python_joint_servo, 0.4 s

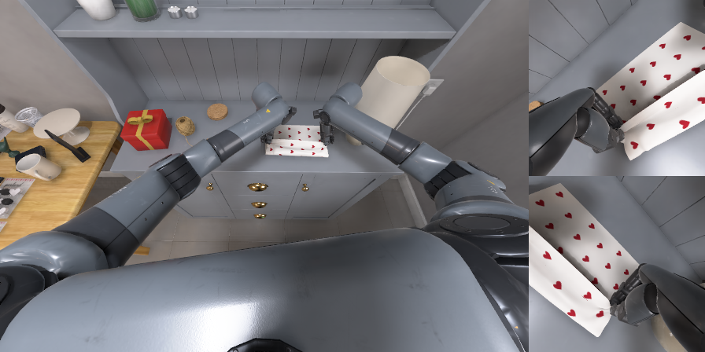R joints 28 55 -39 95 49 -81 40, 551 -324 917, -45 -5 -89, 89 -12 -44, 0, tips 16 43 123, 24 51 125, 6 50 125, -13 48 121. L joints 55 2 -54 59 36 -81 50, 589 -93 920, -40 6 -91, -90 13 41, 0, tips 16 -41 122, 24 -51 125, 6 -47 124, -13 -48 121. Torso joints 768. Base. Camera 115 -9 1503, 47 -6 -88, -13 -99 0
right.servo_j([0.484, 0.953, -0.676, 1.665, 0.849, -1.412, 0.691])
right.gripper.move(0.000)
right.move_thumb(0.016, 0.043, 0.123)
right.move_index(0.024, 0.051, 0.125)
right.move_middle(0.006, 0.050, 0.125)
right.move_ring(-0.013, 0.048, 0.121)
left.servo_j([0.962, 0.034, -0.944, 1.036, 0.627, -1.414, 0.872])
left.gripper.move(0.000)
left.move_thumb(0.016, -0.041, 0.122)
left.move_index(0.024, -0.051, 0.125)
left.move_middle(0.006, -0.047, 0.124)
left.move_ring(-0.013, -0.048, 0.121)
torso.move(0.768)
base.move(0.000, 0.000, 0.000)

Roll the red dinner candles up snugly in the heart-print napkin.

right.servo_j([0.361, 0.985, -0.650, 1.756, 0.646, -1.192, 0.803])
right.gripper.move(0.009)
right.move_thumb(0.017, 0.034, 0.124)
right.move_index(0.025, 0.060, 0.124)
right.move_middle(0.006, 0.059, 0.125)
right.move_ring(-0.014, 0.057, 0.121)
left.servo_j([0.919, 0.067, -0.986, 1.091, 0.505, -1.299, 0.932])
left.gripper.move(0.013)
left.move_thumb(0.017, -0.032, 0.124)
left.move_index(0.025, -0.062, 0.125)
left.move_middle(0.006, -0.061, 0.125)
left.move_ring(-0.014, -0.059, 0.121)
